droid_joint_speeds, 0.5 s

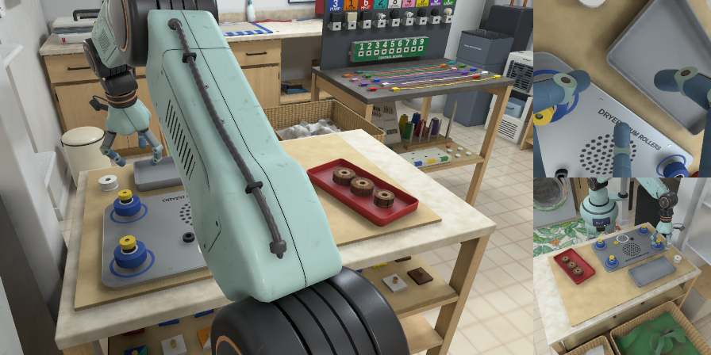R joints -30 41 63 -13 56 94, 588 308 115, 23 0 -97, 51 -85 12, 65, tips 0 -40 143, 35 21 143, -35 20 143. Torso joints 225. Base. Camera -225 36 524, 86 -3 -50, -3 -100 0

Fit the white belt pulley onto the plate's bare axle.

[-0.18, 0.64, -0.95, -0.18, 0.19, 0.19, 0.54, 0.000, 0.000, 0.000, 0.000, 0.000, 0.000, 0.000, 0.000, 0.000, 0.000, 0.000, 0.000, 0.000]
